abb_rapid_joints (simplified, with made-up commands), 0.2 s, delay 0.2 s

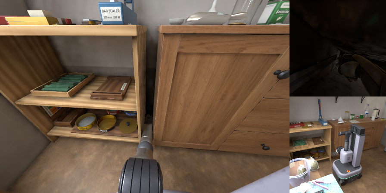R joints 1 34 -86 39 -13 15 133, 31 -765 24, -55 -46 -69, 60 -80 5, 0, tips 28 66 80, 24 92 102, 5 34 54, -9 31 49. Torso joints 105. Base. Head -86 35. Camera 56 -89 794, 6 -81 -58, -100 -7 0
MoveAbsJ [1.1,34.2,-86.0,39.4,-13.2,15.4,133.2], v10, fine, tool0;
g_MoveTo 0.0;
Set_thumb [27.8,65.6,79.7];
Set_index [24.0,92.4,101.7];
Set_middle [4.8,33.8,53.6];
Set_ring [-8.8,31.4,49.3];
Set_torso [104.5];
Set_base [0.0,0.0,0.0];
Set_head [-86.0,35.5];

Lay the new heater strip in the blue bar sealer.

MoveAbsJ [1.9,38.4,-82.7,30.1,-17.7,10.0,134.0], v200, fine, tool0;
Set_thumb [27.8,65.5,79.6];
Set_index [24.0,92.2,101.8];
Set_middle [4.8,33.7,54.0];
Set_ring [-8.7,31.4,49.8];
Set_base [0.1,0.2,0.0];
